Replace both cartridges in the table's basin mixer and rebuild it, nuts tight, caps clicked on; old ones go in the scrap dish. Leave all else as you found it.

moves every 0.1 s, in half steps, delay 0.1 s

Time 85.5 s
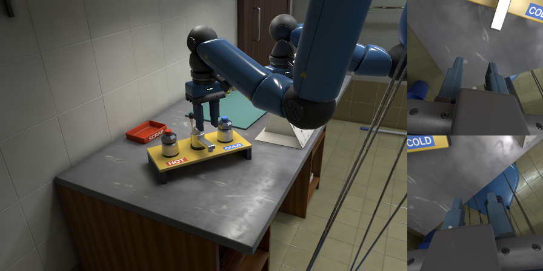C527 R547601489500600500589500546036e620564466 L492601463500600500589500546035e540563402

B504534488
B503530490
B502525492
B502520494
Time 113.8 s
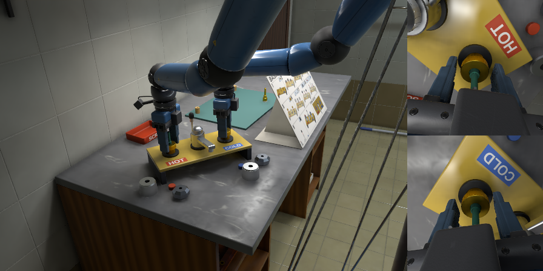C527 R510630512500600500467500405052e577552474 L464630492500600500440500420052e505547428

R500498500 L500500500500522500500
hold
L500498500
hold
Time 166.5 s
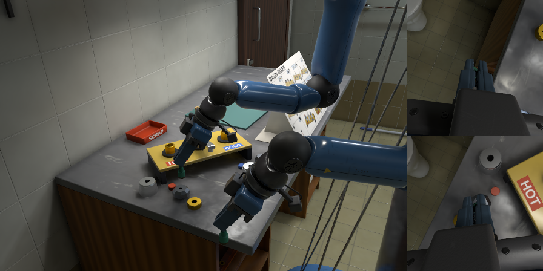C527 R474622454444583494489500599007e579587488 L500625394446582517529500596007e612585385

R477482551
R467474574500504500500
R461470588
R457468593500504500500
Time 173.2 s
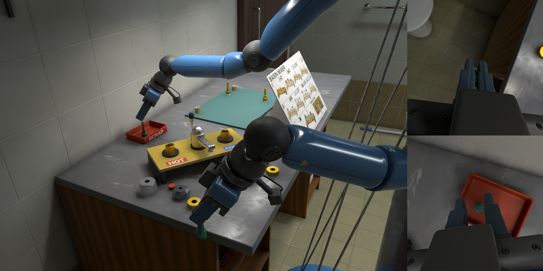C527 R431627549443582502504500600028e537567516 L489614386446582517529500596007e597588386

R500466500e497462501 L500466500e502464501
R500458500e497454501 L502460501e502456501
R503466499e500462500 L503466499e502462501
R502478501e500476500 L503478499e500476500
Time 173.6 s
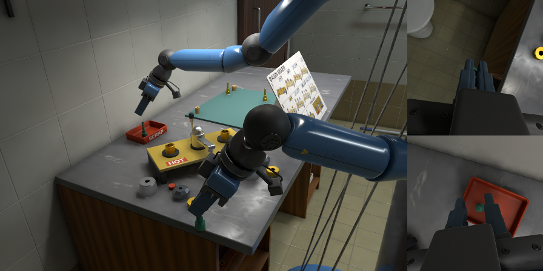C527 R431621549443582502504500600028e537560516 L489608386446582517529500596007e597581386

L500492500
hold
hold
hold
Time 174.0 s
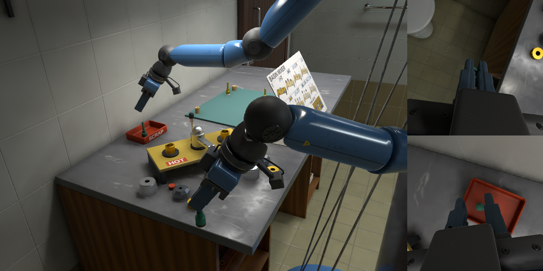C527 R431619549443582502504500600028e537557516 L489605386446582517529500596007e597578387

hold
B499498498
B497493493
B493485485
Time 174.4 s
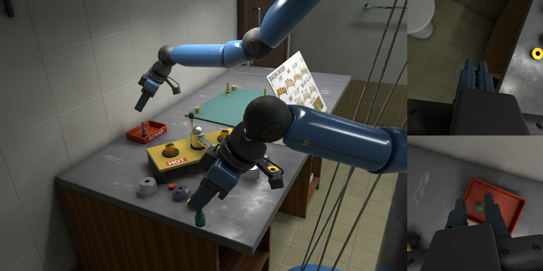C527 R431618550443582503504500600028e537557517 L489605386446582517529500596007e597578387

R503500503498500499500 B490477478
R504500507 B486469471
B484464466
B481460462
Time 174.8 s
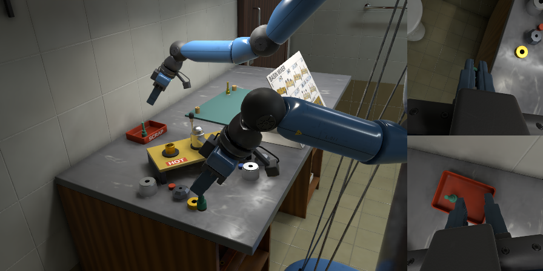C527 R443618569444583506510500599028e546557530 L490605402447582520535499594007e598578396

B480458459
B480457458
B481458459
B481461461
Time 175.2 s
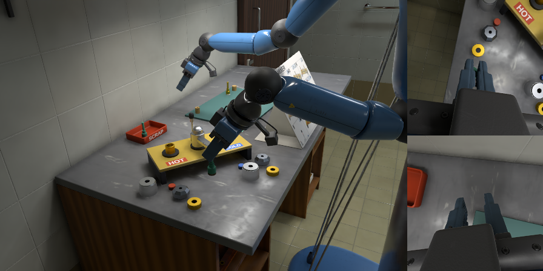C527 R470619607445583512523500597028e568557555 L497605436450582526546500589007e603578416

B483464464
B486469469
B489474475
B492482482
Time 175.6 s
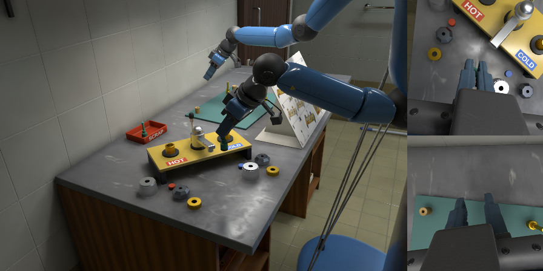C527 R498618637446582518533501594028e589557574 L506605464453582531556500583007e609578432

B495490490
B500495495
B506491492
B514481483
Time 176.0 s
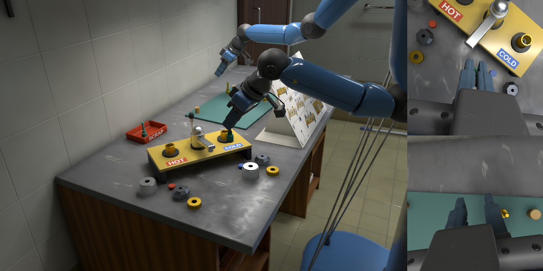C527 R509618647447582521537500593028e597557582 L509605474454582534559500581007e611578439

B521468473
B526459466
B529453462
B530452461
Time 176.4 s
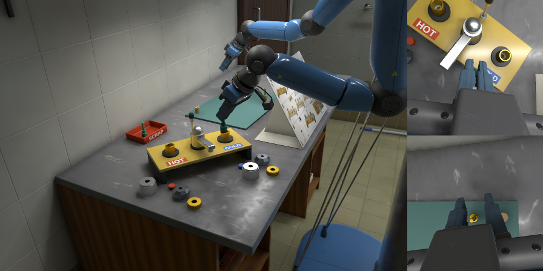C527 R519618674450583526545500589028e604557605 L505605501457582538566500575007e603578461

B529455462
B524461467
B519470474
B512481483
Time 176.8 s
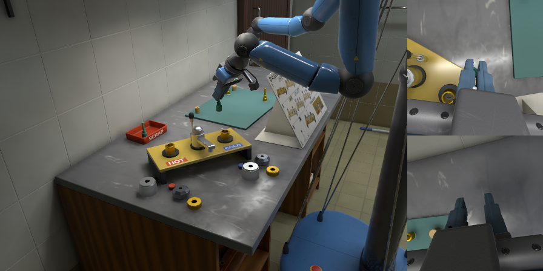C527 R536619707452583530553501585028e611557624 L504605536461583541573500568007e598578482

B506492492
hold
hold
hold
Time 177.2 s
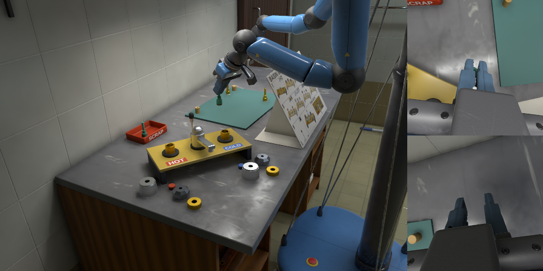C527 R542619716453583531556501583028e614557631 L505605547462582542575500566007e597578489

hold
hold
hold
hold
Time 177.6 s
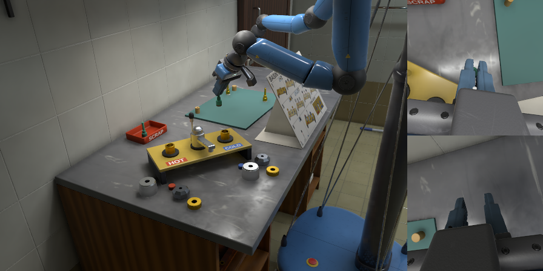C527 R542618714453583532556500583028e614557631 L505605545463582543575500566007e597578489

hold
hold
R491498473497500495497 L472504503500498500500
R483502448493500487500 L442510514500496500500
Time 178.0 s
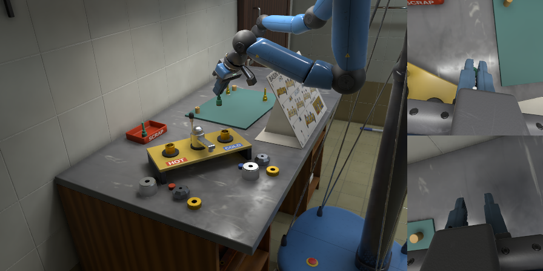C527 R542618715453583532556500583028e614557631 L505605546463582543575500566007e597578489

R474506428490500486500 L416516520500494500500
R467506415490500486500 L400520522500494500500
R463504408490500486500 L395520524500494500500
R465504406490500486500 L397520523500494500500
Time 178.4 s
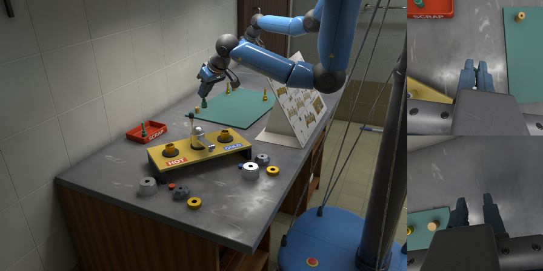C527 R536619698463589526556500583025e611561622 L485609550461582541572500569007e578578497

R467504405490500486500 L398520523500494502500
R467506407490500486500 L400522522500494502500
R467508407490500486500 L398524523500494500500
R468512409488500486500 L399528525500492500500
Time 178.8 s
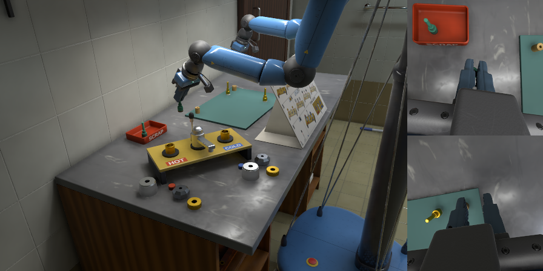C527 R529620679471594520556500583025e607562616 L465614555459582540570500572007e563575503

R468514413488500486500 L403532524
R470516421490500486500 L412534519500494500500
R479522439490498486500 L435532514500492500500
R491522461491498488500 L461528508499494502500
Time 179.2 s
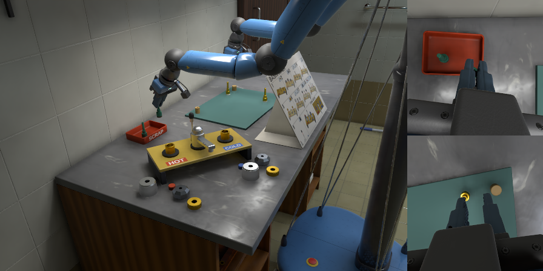C527 R522623660482597513557500582025e601561611 L444621560458582538566499575007e544566510

R498512482494500493500 L484516504
hold
hold
hold
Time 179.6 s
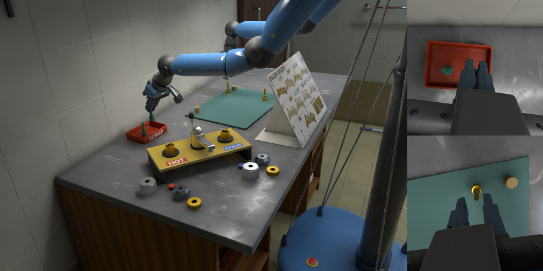C527 R520627655487599509556500583025e597558611 L439625561456582536564500576007e538563512

hold
hold
hold
R500500502
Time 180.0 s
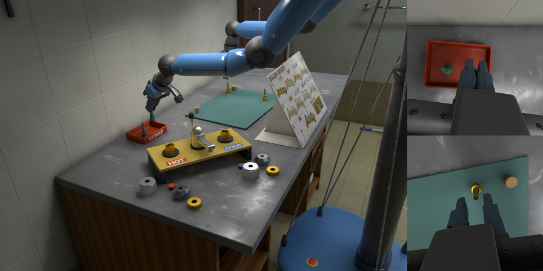C527 R520627655487599509556500583025e597558611 L439625561456582536564500576007e538563512

hold
hold
hold
R500526500500500498500 L500522502
